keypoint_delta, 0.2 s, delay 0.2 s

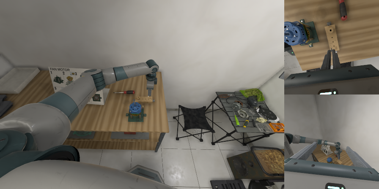R 406 210 207, -80 7 60, 59 27 76, 128. L 57 674 559, 0 100 1, 9 -1 100, 8. Base. Head 16 51. Camera 1644, 0 77 63, 100 0 0

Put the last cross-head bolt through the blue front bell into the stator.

R499499500500502499501501499 L466453415504501489492501509 B500500500 E501500
